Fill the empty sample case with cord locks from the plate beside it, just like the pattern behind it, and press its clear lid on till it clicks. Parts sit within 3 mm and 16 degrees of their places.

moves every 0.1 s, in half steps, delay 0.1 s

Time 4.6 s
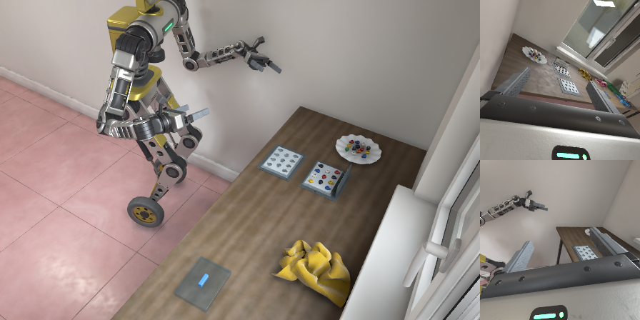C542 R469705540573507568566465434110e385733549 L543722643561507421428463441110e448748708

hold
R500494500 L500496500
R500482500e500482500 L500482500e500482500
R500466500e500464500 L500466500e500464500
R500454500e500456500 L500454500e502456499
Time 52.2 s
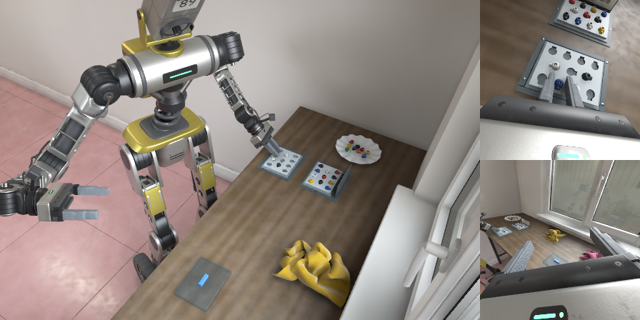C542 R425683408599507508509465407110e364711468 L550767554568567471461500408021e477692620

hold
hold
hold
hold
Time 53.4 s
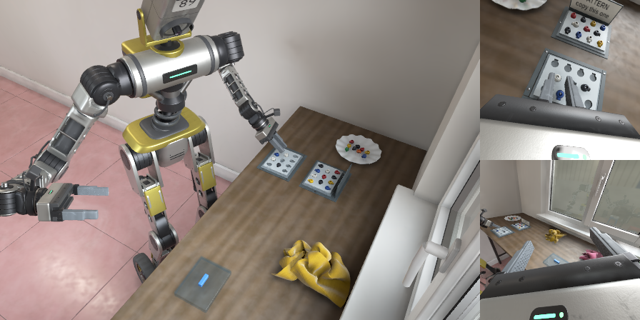C542 R425683408599507508509465407110e364711468 L556760555570566473464500407021e484689623

L602498511499486498500e569522489
L602500511501486497500e567522486
L602500511501484497500
L602498511499484498500
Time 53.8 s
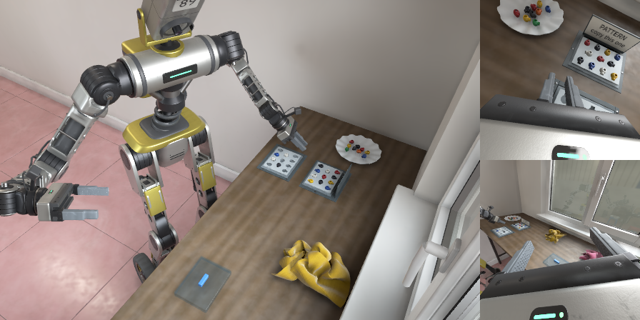C542 R425683408599507508509465407110e364711468 L578759557573565480474500404021e500693622

L600498512501484497500
L600500512501484497500
L600500512499486498500
L600500512498486497500e560514464
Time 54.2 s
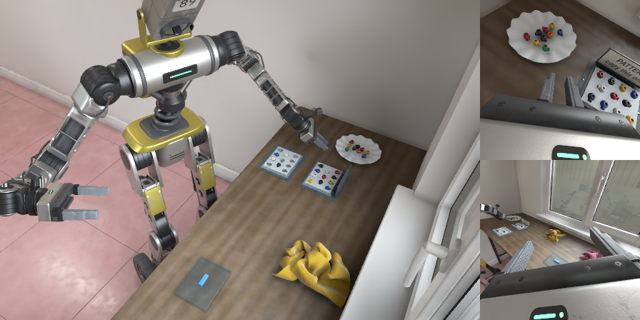C542 R425683408599507508509465407110e364711468 L601759560576564489486500401021e516696616

L599500510501486497500e557516459
L598502508501486497500
L591502508501488497500
L576504508501492497500
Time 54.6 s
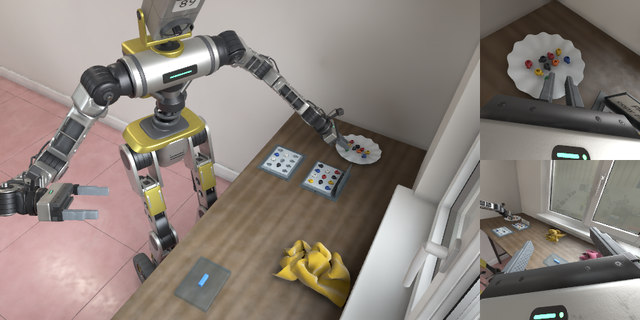C542 R425683408599507508509465407110e364711468 L623760562578562497496500400021e529699608

L555506505500494500500
L535508503500496500500
L517506501
L504504500
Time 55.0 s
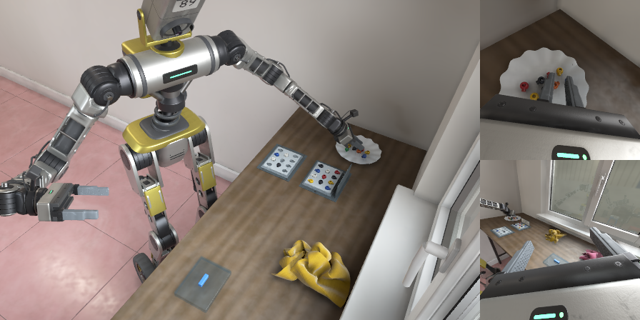C542 R425683408599507508509465407110e364711468 L636761563579562501502500400021e537700600

hold
hold
hold
L514502500
L529506500
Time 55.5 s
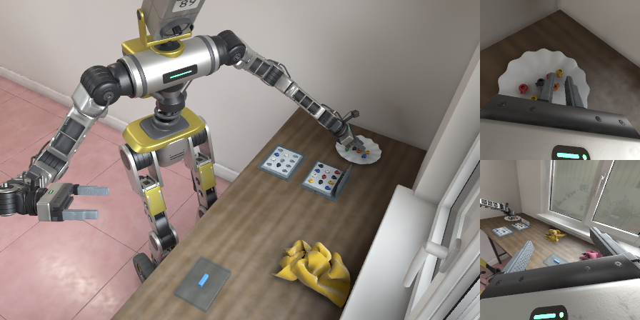C542 R425683408599507508509465407110e364711468 L637761563579561501502500400021e538700599

L539514498
L539522501
L524524501
L509520499
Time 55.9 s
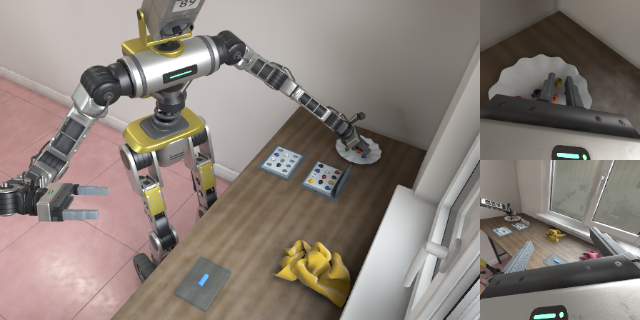C542 R425683408599507508509465407110e364711468 L644764564579561501502500400021e542701593

L502514499
hold
hold
L500500500500500500492
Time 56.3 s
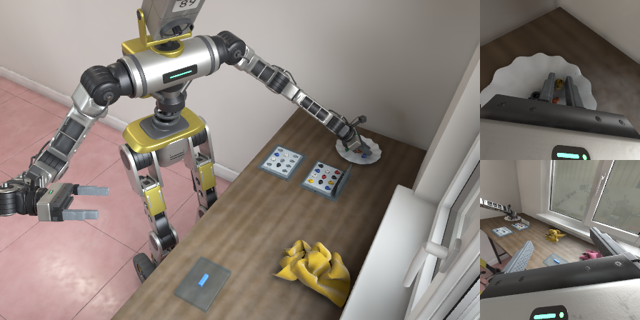C542 R425683408599507508509465407110e364711468 L646767563579561501502500400021e543703590

hold
hold
L500500500500500500494
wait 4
L500484500
